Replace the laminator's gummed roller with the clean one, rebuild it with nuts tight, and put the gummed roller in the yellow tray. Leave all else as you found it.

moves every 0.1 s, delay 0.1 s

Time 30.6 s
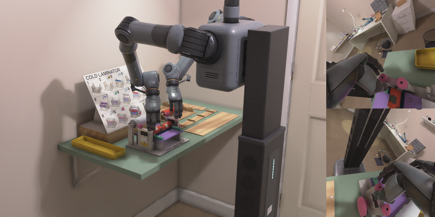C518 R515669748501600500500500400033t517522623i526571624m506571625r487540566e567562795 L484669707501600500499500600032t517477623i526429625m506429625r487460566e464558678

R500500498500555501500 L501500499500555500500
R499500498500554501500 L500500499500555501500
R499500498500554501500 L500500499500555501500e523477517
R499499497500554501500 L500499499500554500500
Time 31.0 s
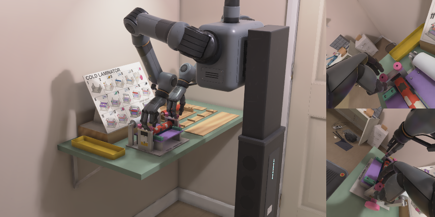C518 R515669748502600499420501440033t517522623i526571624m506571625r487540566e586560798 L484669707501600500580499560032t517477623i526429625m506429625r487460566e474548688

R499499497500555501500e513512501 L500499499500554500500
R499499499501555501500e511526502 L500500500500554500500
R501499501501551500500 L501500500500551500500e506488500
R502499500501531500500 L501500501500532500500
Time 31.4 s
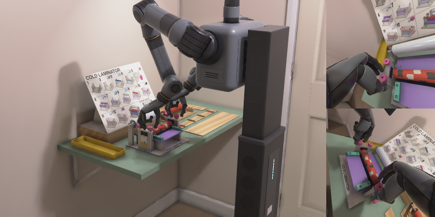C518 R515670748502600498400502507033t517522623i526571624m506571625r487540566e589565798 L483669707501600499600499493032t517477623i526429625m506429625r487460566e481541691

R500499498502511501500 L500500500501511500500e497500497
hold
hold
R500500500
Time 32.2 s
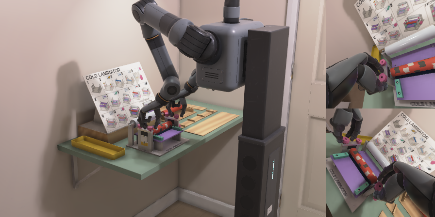C518 R515670748501600499403501525024t517527623i525567624m506567624r487540566e588570798 L483670707501600500597499476025t517474623i525433625m506433625r487460566e480540690

R499502500500499500500t500503500i500496500m500495500 L500502501500499500500t500496500i499505500m500505500
R500501500500499500500t500504499m500499500 L500501500500499500500
Rt502521493i499492497m500492496r500500498 L500501500500499500500t500501500i500501500m500501500
R500501500500499500500t503530488i499487495m500488494r500500497 L500501500500498500500t502481494i499510496m500510495r500500499
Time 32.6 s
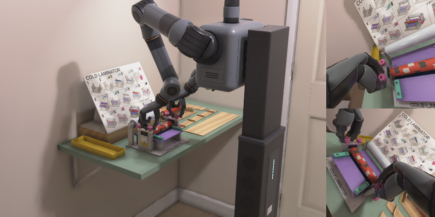C518 R515670748501600499403501524018t517529623i525563624m506564624r487540566e588570798 L483670707501600500597499477020t516473624i525435625m506437625r487460566e480541690

R499500501500497500500t504532486i499485494m500486493r500500497 L501500500500498500500t505464484i498519493m500518491r500500497
R499500502500485500500t504534484i499484494m500484492r500500497 L500500501500486500500t506459479i498522491m500520489
R499500502500465500500t505538481i499482493m500482491r500500497 L499500501500465500500t506462481m500519490r500500497
R499500502500450500500t506541478i498480492m500480490r500500497e501477500 L498500501500450500500t506463483r500500497
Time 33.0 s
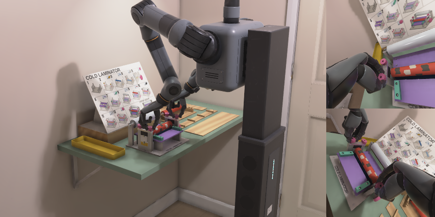C518 R515671748501600499400501498015t517531623i525562623m506563623r487540562e590567798 L484670707500600500600500502015t516469623i525436624m506438624r487460563e478543690

R498500502500445500500t505540478i498481492m500481490r500500497 L498500501499445499500t506467485i498520493m500517492r500500497
R498500501500444500500t505536481i499483493m500482491 L498500501500444499500t505471488i499516494m500515493r500500497
R497499501500444500500t504533485i499485494m500484493r500501498 L498500500500445500500t505477492i499513496m500512495r500500497
R497500500500445500500t503530487i499486495m500486494r500501498 L498500499500445500500t504482494i499511497m500510496
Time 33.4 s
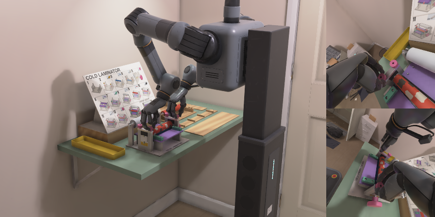C518 R515670749500600499426500433015t517531622i525562623m506563623r487540559e586561798 L483670707500600500573500568015t515469623i525437625m506438624r487460560e472550687

R498500500500445500500t502528488i499487495m500487494 L498500499500445499500t504485495i499509497m500508497r500499498
R498499499500444499500t502527489i499488496m500488495r500501499 L498500499500445499500t503487496i499508497m500507497
R498500498500444499500t502525490i499489496m500489495 L498500498500445500500i499509497r500499499
R498500498500444499500r500501499 L499500498500445500500t502482494i499512496m500509496r500499499
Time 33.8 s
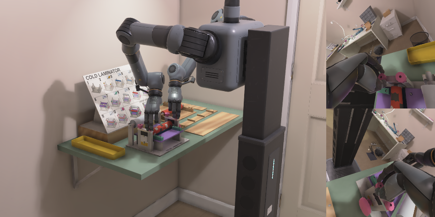C518 R515670749500600499499499400016t517531623i525562624m506563623r487542557e571560796 L483670707501600499500501600017t517470623i525436624m506438624r487459558e465560680

R498499497500445500500t502526490m500488495r500501499 L499500498501445500500t504472490i499516495m500513494r500499499e482509469
R499499497500445500500t502529488i499487495m500487494 L499500498501445500500t504469487i499518494m500515493
R500500496500444500500t502530487i499486495 L500500497500445500500t505468487m500515493
R500500496500444499500m500486494 L500500497500445499500t505469487
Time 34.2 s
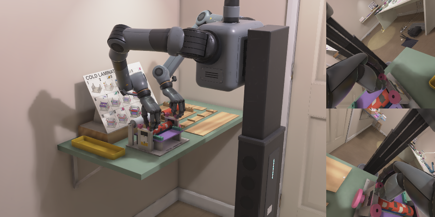C518 R515670749500600499573499432016t518531623i525562623m506563623r486543556e552561788 L483670707500600500427501568015t516470623i525437625m506439624r486458557e457564667

R500499496501444499500t502531487 L500500497501445500500t505471488i499516494m500513494
R501499496501444500500 L501500498501445500500t504475490i499514495m500511495e489497452
R502500496500445500500 L501500498501445500500t504478492i499512496m500510496
R502500497500445499500e477486474 L501500498500445500500t503480494i499511497m500509497
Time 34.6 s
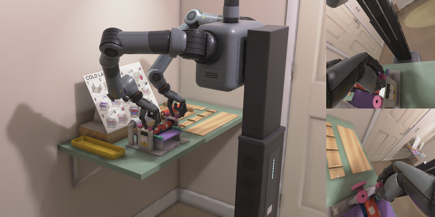C518 R515670749500600499600500507016t517531623i525562624m506563623r486543556e538559778 L483670707501600500400501493016t516470623i525437625m506439624r486458557e452565647

R502499497500444499500 L502500498500444500500t503481495m500508497
R503500498501444500500 L502500499501445500500t503482495i499510497
R503500498501444500500 L502500499501445500500t503484495i499509497m500507497
R503500499500444499500e488478474 L502500500500445500500t503486496i499508498m500506498
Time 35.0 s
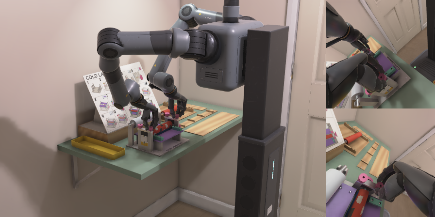C518 R515670749500600500554500584016t517531623i525562624m506563624r486543556e529550765 L483670707501600500447500415016t516470623i525437625m506439625r486458557e452562627

R503500500500444499500t502529488 L502500501500445500500t503487497
R502500500500445500500 L501500501501445500500t503484495i499509497m500507497e501510495
R501500500500445500500 L500500500500444501500t503482494i499509497e501529490
R501499500501457499500 L500500499499457501500t502483495i499508497m500505498
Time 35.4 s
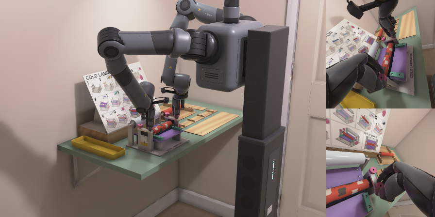C518 R515670749501600499485501599015t517531623i525562623m506563624r486543556e526543757 L483670708502600500516500401016t517472623i525437625m506440624r486458557e452562625

R501500500501479499500 L500500499500480501500t502482494i499509497m500506497
R501500501500494500500 Lt503478493i499513496m500509496
L500500500500499501500t503476491i499514495m500510495
Lt504475491m500511495
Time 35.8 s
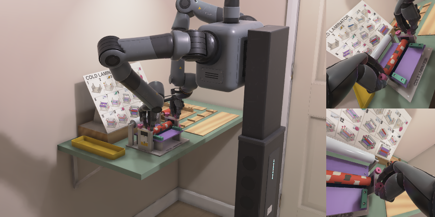C518 R515670749501600500457501590016t517531623i525562624m506563624r486543556e525540753 L483670707501600500543500410016t517470623i525437625m506439624r486458557e453569624

hold
Rt501515495i500493498m500493497 L500500500500501500500t502487496i499507498m500505498
R501499501500501500500t500501500i500499500m500499500 L500499500500502500500t499500500i500500501m500500501
R501498501500503500500t500499500i500501500m500501500 L500499500500503500500t500501500i500499500m500499500
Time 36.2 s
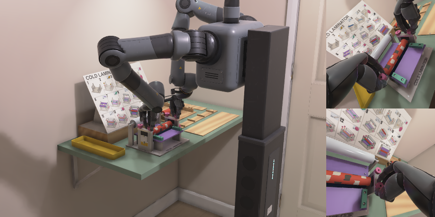C518 R515670749501600500457500591017t517530623i525562624m506564624r486543556e525540753 L483670707501600500543500410017t517471623i525436625m506439624r486458557e452569624

R501498500500506500500t500499500i500502500m500502500 L500498499500505500500t500501500i500499500m500498500
R500498500500517500500t500499500i500502500m500502500 L500498499500517500500t500501499i500498499m500498499
R500498500500536500500t500499500i500503500m500503500 L500497500500537500500t500502500i500498500m500497500
R499498501500550500500t500494500i501506500m500505500r500499504 L499498501500550500500t500506500i501495499m500492499r500501504
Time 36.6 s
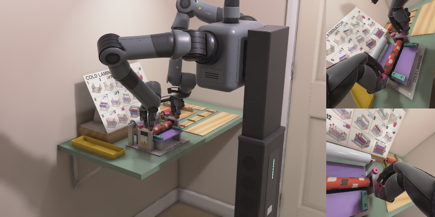C518 R515669749501600500486500599022t517527623i525565624m506567624r486543556e526541756 L483669707500600500515500401022t517473623i525433625m506436624r486458557e453565622

R500500502500555499500t500495500i501506500r500499505 L499499501500554500500m500491500r500501505
R500501502499554499500r500499505 L500499502500555499500t500503500i500497500m500495500r500501505
R501501501499554500500r500499505 L501500501499555499500r500501505e496494528
R502500501500554500500r500499505 L501500501499555500500m500501500r500501505
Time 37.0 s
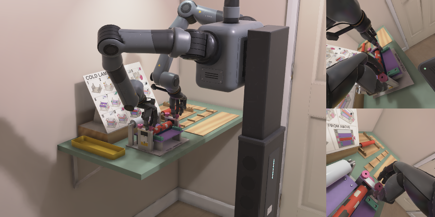C518 R515669749501600500563499578032t517523623i526571624m506571624r487541562e529550765 L483669708500600501438501422033t517478623i526429625m506428624r487459563e452560629

R501500501500554500500r500499504 L501500500499555500500
R501500501500554500500 L501499501500555499500
R502500501499554500500r500500501 L501499501499555499500r500500501
R502500501499555501500 L502499501499555500500e508501551
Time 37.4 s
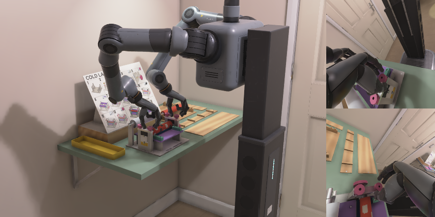C518 R515669749502600499600499507032t517522623i526571624m506571624r487540566e537557776 L483669707501600501400501492032t517478623i526429625m506429624r487460566e452561647

R502501501500554501500 L502500501499555500500
R502501500500554500500e531504524 L502500501500555500500
R502500499500554500500 L502500500500554501500e518495545
R501499498500554501500 L502499499500554501500
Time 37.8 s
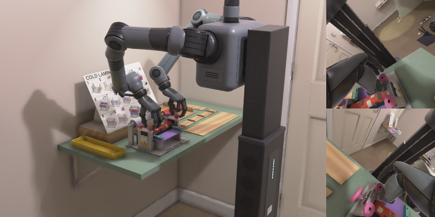C518 R515669749501600499580499439032t517522623i526571624m506571624r487540566e546560784 L484669708502600501420501560032t517478623i526429625m506429624r487460567e456562662

R502500498500554501500 L502499500499555501500
R502500499500554501500 L502500500499555501500
R501500499500554501500 L501500500500555501500
R500500498500555501500 L501499499500555500500
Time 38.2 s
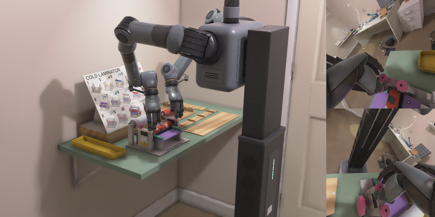C518 R515669749501600500510500401032t517522623i526571624m506571624r487540566e564560793 L484669707501600500489500599032t517478623i526429625m506429624r487460567e464558678

R500500497500555501500 L501499498500555500500e522481523
R500499497500554501500 L501500499500555501500
R500499498500554501500 L500500500500555501500
R499500498500554501500 L500500499500555500500
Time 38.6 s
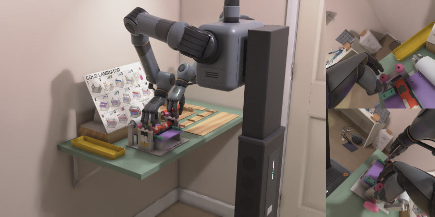C518 R515669748502600499427500432032t517522623i526571624m506571624r487540566e584559798 L484669707501600500573500569032t517478623i526429625m506429624r487460567e474548688

R499500498501554501500 L500500499500555500500
R499499498501555501500 L500500500500555500500e518481508
R499498500501554501500 L500500501500554500500e508486501
R500498500501542501500 L502500501501542500500
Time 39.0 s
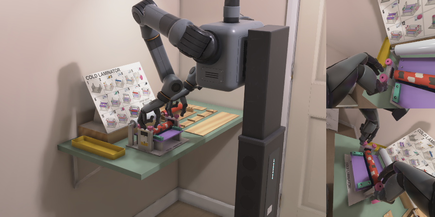C518 R515669749502600498400502507033t517522623i526571624m506571624r487540566e589566798 L483669707501600499600499493032t517478623i526429625m506429624r487460567e480540691

R500499499501520501500 L501500500501520500500
hold
hold
hold
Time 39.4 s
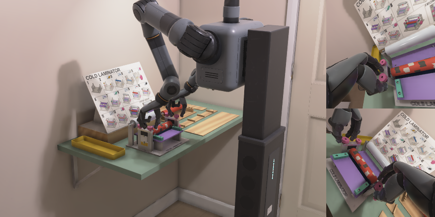C518 R515669749501600498403501525033t517522623i526571624m506571624r487540566e588569798 L483669707501600500597499475032t517478623i526429625m506429624r487460567e481539691

R499501499t500505500i500496500m500496500 L500501500t500496500i500505500m500504500
R499502499501499500500t500509500i499491500 L499503500500499500500t500491500
R499502500t500504500m500496500 Li500505500m500504500
R499502500500499500500t500503500i500497500m500496500 L500502501500499500500t500497500i500505500m500504500
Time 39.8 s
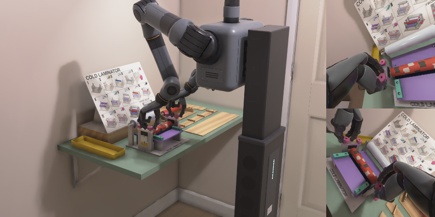C518 R515670748501600499403501524023t517528623i525565624m506567624r487540566e587569798 L483670707501600500597499476023t517472623i525433625m506432624r487460567e481539691

Rt500497500i500498500m500496500 Lt500503500i500505500m500504500
R500500501500499500500t500499500i500501500m500501500 L500500500500498500500t500501500i500501500m500502500
R500500501500498500500t502516495i499493498m500494497r500500499 L500500500500498500500t502479494i499510497m500508497r500500499
R500500501500494500500t503528491i499488496m500489495r500500497 L500500500500494500500t505461483i498520492m500516492r500500497
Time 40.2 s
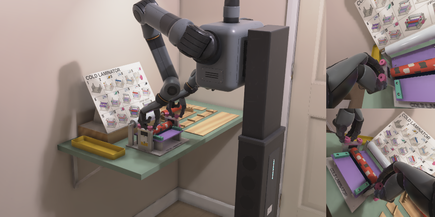C518 R515670749501600499403501523022t517526623i525564624m506565624r487540566e587569798 L483670707501600500598499478020t516473623i525436625m506436624r487460567e481540691

R500500501500475500500i499488496 L500500501500475500500
R499500502500456500500t503529489i499485495m500488495r500500497 L498500502500456500500t506466485i498520492m500515493r500500497
R499499502500447500500t504533485i499483493m500485493r500500497 L498500501500447500500r500500497
R498500502500445500500t504537482i498481492m500484492 L498500501500445500500r500500497
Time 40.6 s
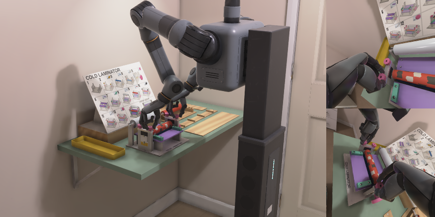C518 R515670748501600499405501468016t517530623i525562624m506563623r487541562e590563798 L484670707500600500595500532015t515469623i525437625m506438623r487460563e476546689

R498500501500444500500t505539480i498479492m500482492r500500497 L498500500500445499500t507467486i498519493r500500497
R498499501500444500500t505541478i498479491m500481491e470496498 L498500499500445499500t507470488i499517494m500513494r500500497
R497500500500445500500t505540479r500501497 L498500499500445499500t506474490i499515495m500511495
R498500500500445499500t504536483i499482493m500484493 L498500499500445499500t505477492i499513496m500509496r500499498
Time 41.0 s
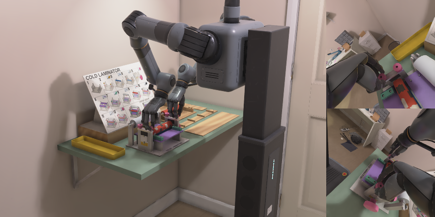C518 R515670749500600499459499409015t517531623i525561624m506562623r487541559e578561797 L483670708501600500541500591016t516469623i525436625m506438623r487460559e468555683

R498499499500444499500t503531486i499485494m500487494r500501498 L498500498500444500500t504479493m500508497
R498500498500444500500t503527489i499487495m500489495r500501498 L498500498500445500500t504480494i499513496r500499499
R498500498500445500500t502523492i499489497m500490496r500501499 L499500498500445499500t504481494i499512496m500507497r500499499e482510472
R498499497500445499500t502521493i499490497m500491497 L499500497500445499500r500499499
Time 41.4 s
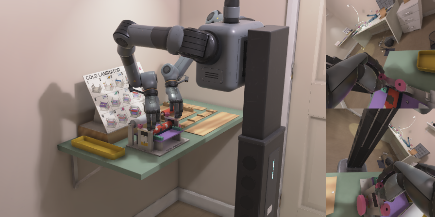C518 R515670749500600499539499408016t517530623i525562624m506563623r486542556e560562792 L483670708501600500459501591016t516470623i525436625m506438624r487458557e460562673

R499500497501444499500t501520493i499490497m500492497e454498476 L500500497500446500500r500499499
R499500497501444500500i499491497 L500500497500445500500t504478493i499513496m500508497
R500500497500445500500 L501500497500445500500t505476491i499514495m500509496
R500500497500445499500t502524491i499488496m500490496 L501500497501445500500m500510496
